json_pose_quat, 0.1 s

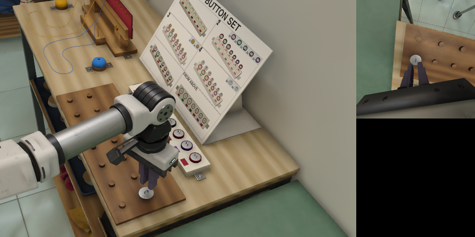R 730 -80 59, 1 0 -100, -79 62 -1, 12. Camera 716 -663 774, 8 74 -67, 100 -2 10
{"arm": {"position": [0.730, -0.080, 0.059], "rotation": [0.006, -0.438, 0.899, -0.001], "gripper": 0.012}}

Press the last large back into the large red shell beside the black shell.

{"arm": {"position": [0.727, -0.083, 0.057], "rotation": [0.006, -0.423, 0.906, -0.001]}}
